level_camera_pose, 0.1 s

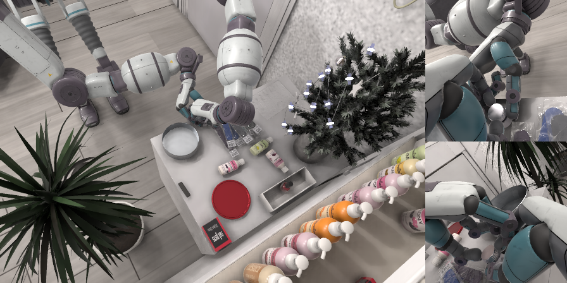R 64 917 482, 67 38 -64, -69 2 -72, 8, tips 22 38 153, 24 77 154, 9 56 79. L 65 910 470, 2 100 0, 88 -1 -48, 15, tips 25 -33 132, 26 -81 135, 9 -56 79. Camera 932, 10 91 39, 99 -11 0
R516729370567538436431502428008t500500500i500500500m500500500 L516728368502600500588499452015t500500500i500500500m500500500

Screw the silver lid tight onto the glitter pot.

R516729370567538436430502428000t502529489i505472489m500500501 L516728368500600500594500465004t500490498i501509497m500501511
